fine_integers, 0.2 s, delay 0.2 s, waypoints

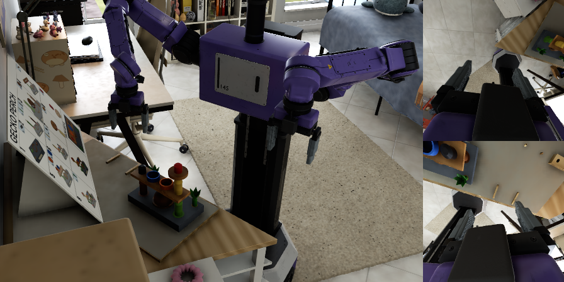R 439 -256 211, 1 -1 -100, 38 -92 1, 94. L 492 308 365, -3 0 -100, -1 -100 0, 94. Base. Camera 1389 582 1006, -72 -40 -56, -51 86 3
43913,-25570,21102,30739,6121,88,9386,49184,30800,36478,31408,-166,-421,9400,0,0,0

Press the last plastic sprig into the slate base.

done
